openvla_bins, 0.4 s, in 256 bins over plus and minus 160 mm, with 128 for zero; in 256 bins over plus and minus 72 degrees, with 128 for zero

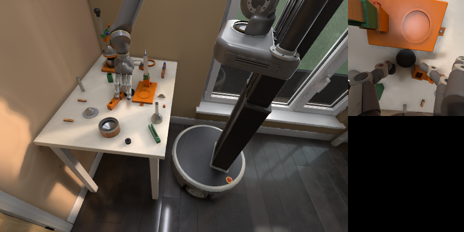R -269 -181 955, -7 67 74, -1 74 -67, 73, tips 0 -49 176, 30 123 159, 0 47 178, -30 125 157. Base. Camera 1426, 8 -67 -74

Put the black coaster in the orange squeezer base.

127 142 143 128 128 128 123 128 128 128 128 128 128 128 128 128 128 128 128 128 128 128
